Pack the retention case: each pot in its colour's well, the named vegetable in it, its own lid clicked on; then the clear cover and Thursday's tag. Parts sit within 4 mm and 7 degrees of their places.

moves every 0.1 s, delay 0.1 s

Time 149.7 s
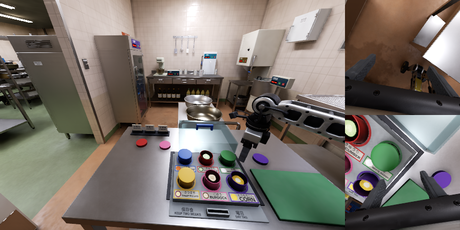C527 R577591338498600502565500576074e616542276 L388558288495599513595501532110e369539221

R549507515
R546508514499500499500
R540508513
R527508510500500498500
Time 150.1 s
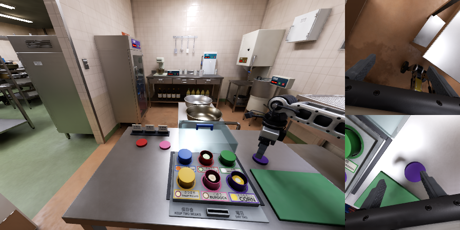C527 R595594343499600500566501576074e617542274 L388558288495599513595501532110e369539221

R515508506
R506505502
R502502500
hold
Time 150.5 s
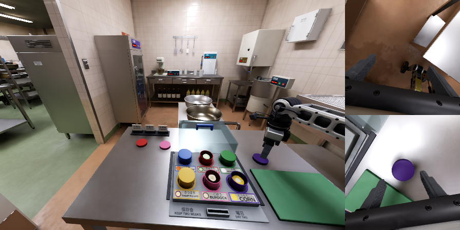C527 R601597345500600500565500576074e616543275 L388558288495599513595501532110e369539221

hold
R500507501
R500515502
R500522502
R500525501
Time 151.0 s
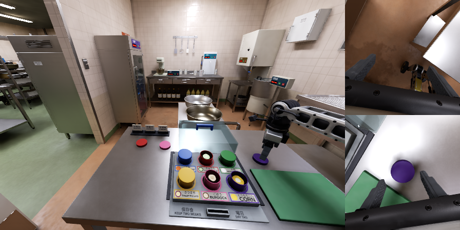C527 R602601346500600500566500576074e616545275 L388558288495599513595501532110e369539221

R500520500
R500512500
R499506500
R499503500
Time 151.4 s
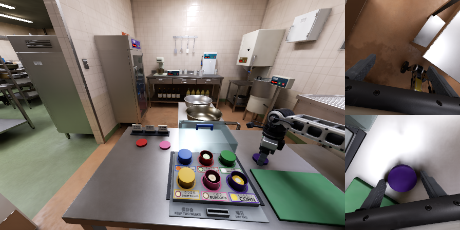C527 R602609346500600500566500576074e616547275 L388558288495599513595501532110e369539221

R500501500
R500500500500500500477
hold
R500500500
